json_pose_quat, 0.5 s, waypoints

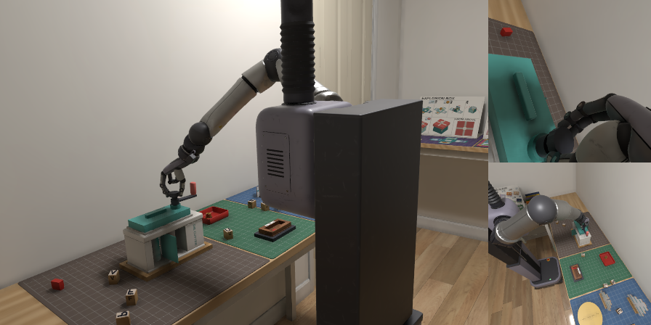R 534 -11 193, 0 -1 -100, 86 50 -1, 24, tips 11 21 104, 20 57 105, 5 57 105, -8 34 54. Base. Camera -437 639 552, 69 -68 -23, -71 -70 -5
{"arm": {"position": [0.534, -0.011, 0.193], "rotation": [0.000, -0.498, -0.867, 0.003], "gripper": 0.024, "thumb": [0.011, 0.021, 0.104], "index": [0.020, 0.057, 0.105], "middle": [0.005, 0.057, 0.105], "ring": [-0.008, 0.034, 0.054]}, "base": [0.000, 0.000, 0.000]}

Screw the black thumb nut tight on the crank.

{"arm": {"position": [0.533, -0.012, 0.193], "rotation": [-0.001, -0.853, -0.523, 0.002], "gripper": 0.008, "thumb": [0.015, 0.036, 0.101], "index": [0.019, 0.049, 0.103], "middle": [0.005, 0.049, 0.102], "ring": [-0.008, 0.034, 0.051]}}
